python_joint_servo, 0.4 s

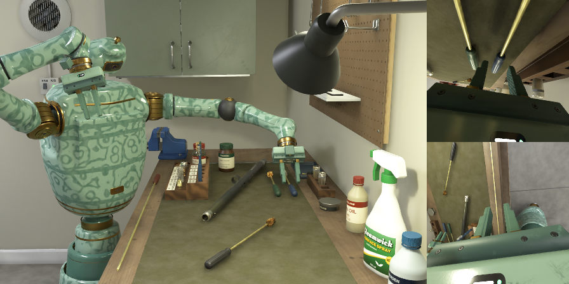R joints 142 55 -89 116 -115 125 -121, 427 -246 1221, 37 0 -93, -61 -76 -24, 24. L joints 95 52 -96 59 -73 60 -69, 674 367 940, 45 -46 -77, 73 69 1, 38. Torso joints 287. Base. Camera 1545 -929 1397, -68 71 -20, 72 69 -1
right.servo_j([2.473, 0.968, -1.561, 2.023, -2.015, 2.182, -2.109])
right.gripper.move(0.024)
left.servo_j([1.659, 0.902, -1.675, 1.024, -1.270, 1.054, -1.209])
left.gripper.move(0.038)
torso.move(0.287)
base.move(0.000, 0.000, 0.000)

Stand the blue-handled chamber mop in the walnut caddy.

left.servo_j([1.612, 0.841, -1.662, 0.961, -1.255, 1.017, -1.219])
